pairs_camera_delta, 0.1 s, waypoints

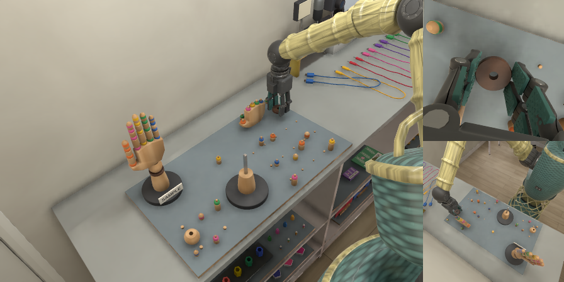R 257 -131 1307, 11 72 69, 64 48 -60, 44. Camera 892, -11 -72 -69

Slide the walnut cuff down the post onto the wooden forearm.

position x=+7 y=-1 z=-23 rotation rx=-0.2 ry=+0.0 rz=+0.2 grip=-10
